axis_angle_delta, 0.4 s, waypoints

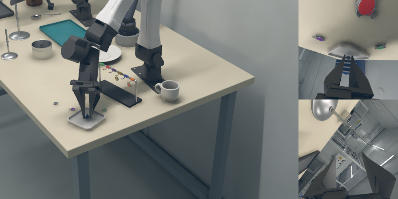R 351 -307 947, 96 24 -17, -9 79 60, 75. L 363 435 839, 37 57 -73, -83 56 2, 17. Camera 837 1608 1696, -43 -73 -53, -87 49 3

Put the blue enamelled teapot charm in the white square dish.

right position: 0.0 0.0 0.0
left position: 0.0 0.0 -0.1; rotation: -0.10 0.99 0.09 0.2; gripper: 3.2
